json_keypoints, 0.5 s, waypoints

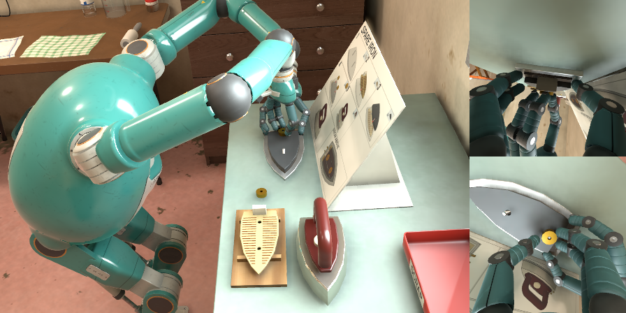R 492 16 49, 0 0 -100, -54 84 0, 24, tips 0 -21 146, 12 21 147, -12 20 147. L 492 47 23, -9 -79 -61, 99 -4 -9, 76, tips 0 47 145, 12 -47 147, -12 -46 146. Base. Camera 491 -1167 830, -9 80 -59, 99 4 -9
{"right": {"points": [492.5, 15.9, 169.0, 504.0, -3.2, 49.0, 479.9, 34.2, 49.0], "thumb": [0.0, -21.1, 145.7], "index": [11.5, 20.8, 146.9], "middle": [-11.5, 20.1, 146.7]}, "left": {"points": [502.9, 141.1, 96.2, 539.8, 44.4, 18.7, 444.0, 48.7, 27.6], "thumb": [0.0, 47.0, 145.5], "index": [11.5, -47.2, 146.7], "middle": [-11.5, -45.5, 146.4]}, "base": [0.0, 0.0, 0.000]}

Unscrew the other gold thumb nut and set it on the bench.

{"right": {"points": [492.5, 16.0, 163.4, 493.2, 4.9, 43.4, 490.9, 27.0, 43.4], "thumb": [0.0, -16.8, 145.8], "index": [11.5, 17.0, 147.0], "middle": [-11.5, 16.8, 146.8]}, "left": {"points": [502.6, 141.6, 89.6, 531.7, 45.6, 12.1, 450.8, 49.4, 19.7], "thumb": [0.0, 20.8, 142.3], "index": [11.5, -5.6, 137.6], "middle": [-11.5, -45.9, 146.4]}}
